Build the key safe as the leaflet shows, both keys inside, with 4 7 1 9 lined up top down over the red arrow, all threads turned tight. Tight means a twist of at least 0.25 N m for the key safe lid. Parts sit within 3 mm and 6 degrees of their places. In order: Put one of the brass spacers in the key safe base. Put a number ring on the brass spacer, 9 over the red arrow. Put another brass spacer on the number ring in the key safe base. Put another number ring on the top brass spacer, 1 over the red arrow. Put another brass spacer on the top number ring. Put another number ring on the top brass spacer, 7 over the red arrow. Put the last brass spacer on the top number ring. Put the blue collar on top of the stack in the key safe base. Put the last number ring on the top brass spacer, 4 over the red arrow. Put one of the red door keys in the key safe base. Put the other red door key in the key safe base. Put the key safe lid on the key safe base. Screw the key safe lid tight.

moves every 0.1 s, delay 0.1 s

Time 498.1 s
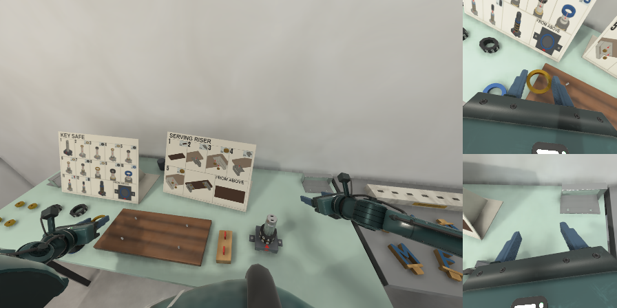C537 R579621345487564575599499517078e628558248 L383630327488559580599500514048e366535249

L555489499500510500500
L555489499500510500500
L556489499501510500500
L555489499501510500500
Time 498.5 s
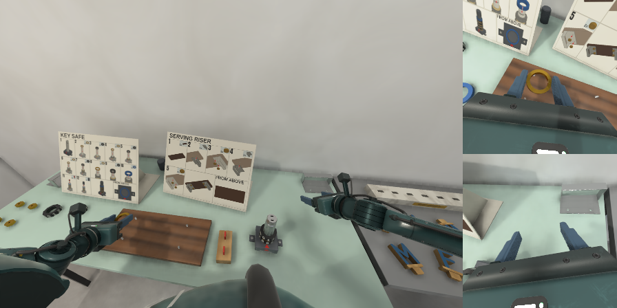C537 R579621345487564575599499517078e628558248 L407625326500559581600500500048e366537251

L555489499500510499500
L556489498500510499500
L556488498500510500500
L555488499500510500500
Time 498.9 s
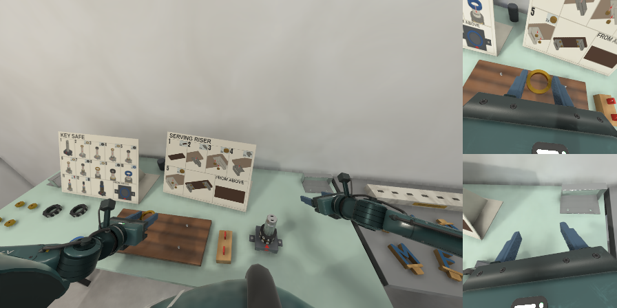C537 R579621345487564575599499517078e628558248 L432620325513559580599500484048e367544257

L555489498500510499500e512526528
L555489498500510499500
L554489499500509500500
L555489498500509500500
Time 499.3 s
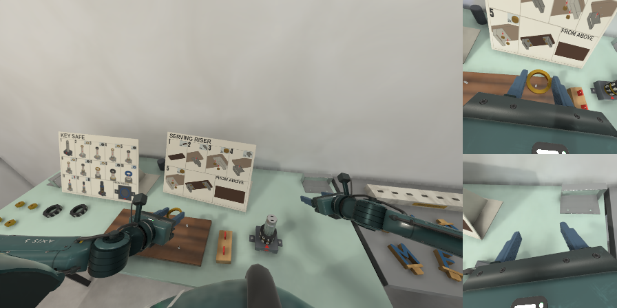C537 R579622345488564575599499517078e628559248 L456616324525559577595500470048e372556268

L555488498500510499500
L555488498500510499500
L555489497500510500500
L555489497500509500500
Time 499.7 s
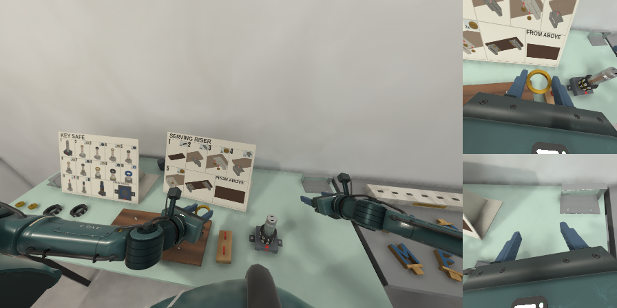C537 R579622345488564575599499517078e628559248 L480610323536559572590500456048e384569284

L555488498500509499500
L554489498500510499500
L554489497500510499500
L555488497500510500500
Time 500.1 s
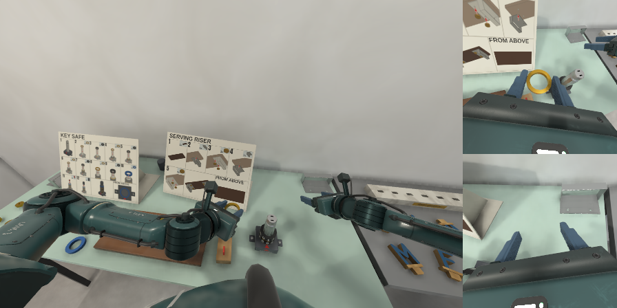C537 R579622345488564575599499517078e628559248 L505606321546559566582500443048e403576298

L554489497500510500500
L551491497500509499500
L542501497500507499500
L530511498500506500500
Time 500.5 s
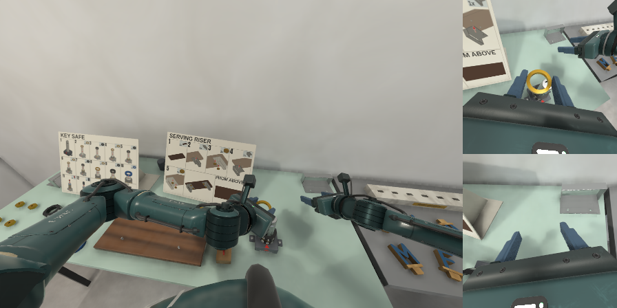C537 R579622345488564575599499517078e628559248 L528602320555559560574500432048e424578308

L516516499
L504515499
L500510499
hold
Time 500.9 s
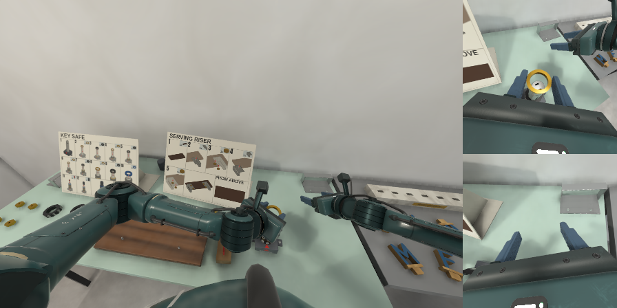C537 R579622345487564575599499517078e628559248 L534608319557559557571500429048e430580308

hold
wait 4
L500501500
L500502499
L500504498
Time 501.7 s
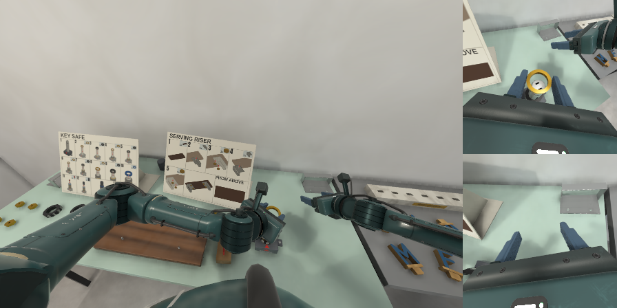C537 R579622345487564575599499517078e628559248 L534608319557559557571500430048e430581307

L500506498
L500508498
L500510498
L500515498
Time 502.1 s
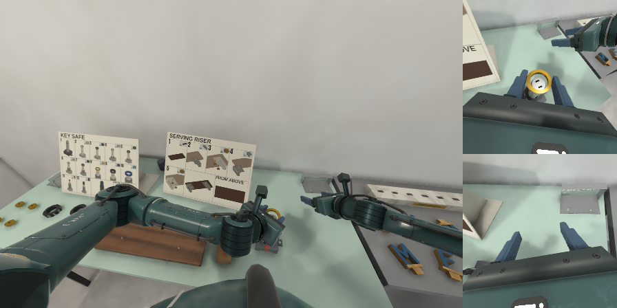C537 R579622345487564575599499517078e628559248 L534611318557559557571500430048e430582307

L500520499
L499526500
L499530500
L500531499
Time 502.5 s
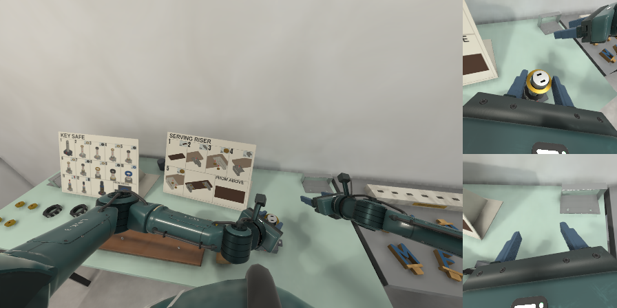C537 R579622345487564575599499517078e628559248 L534619318557559557571500430048e429586304

L500529499
L500520499
L499511500
hold
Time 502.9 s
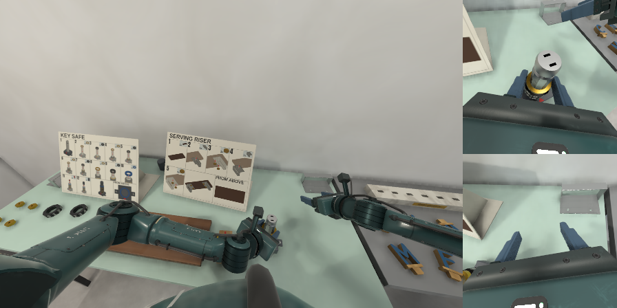C537 R579622345487564575599499517078e628559248 L534631318557559557571500430048e429590300

hold
hold
L499501500500500500524
hold
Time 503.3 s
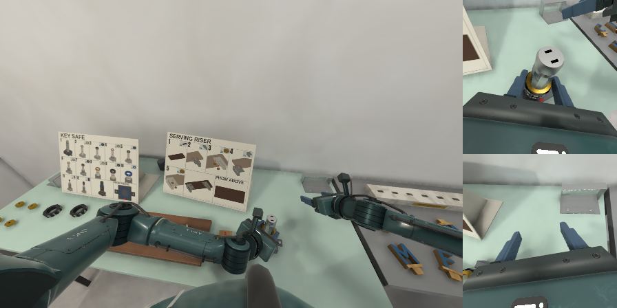C537 R579622345487564575599499517078e628559248 L534632318557558557571500429048e429591300

hold
hold
hold
hold
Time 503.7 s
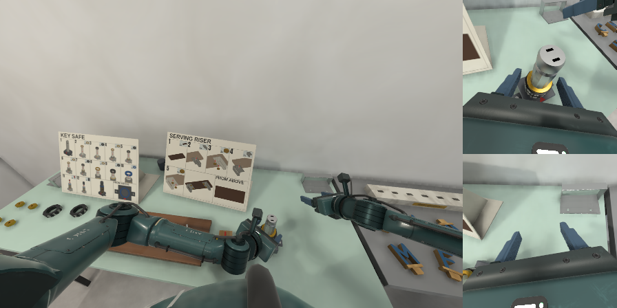C537 R579622345487564575599499517078e628559248 L533633318557559557571500430072e428591300

L499498499500500500506
L496496496
L491493491
L486490485
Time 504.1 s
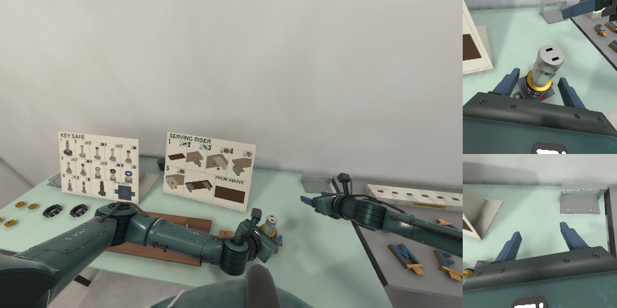C537 R579622345487564575599499517078e628559248 L532631317557559557571500430078e428591300

L481488483
L478488483500498500500
L470491489500495500500
L461496499500492500500
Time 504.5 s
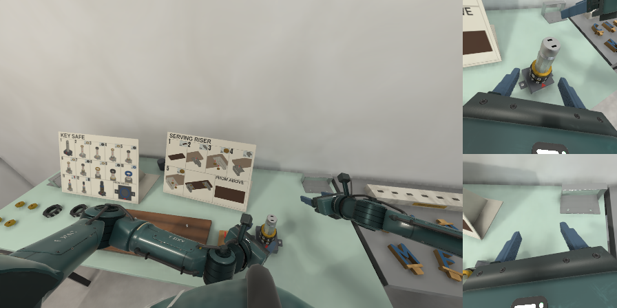C537 R579622345487564575599499517078e628559248 L523626310556559558572500431078e421590298

L454501507500488500500
L448504511500485500500
L446505513500485501500
L445505514500485501500
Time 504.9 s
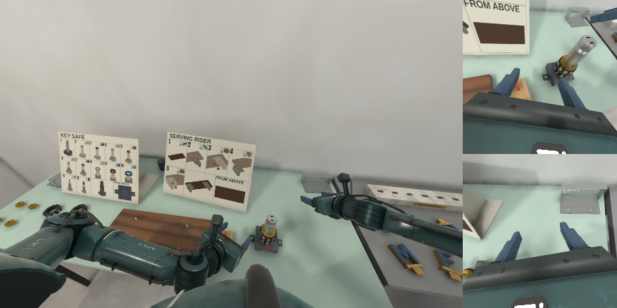C537 R579622345487564575599499517078e628559248 L502627313544559568584499446078e406588292

L445505514500484500500
L446505513500484500500e470482483
L445504514500484500500
L445504514500484500500
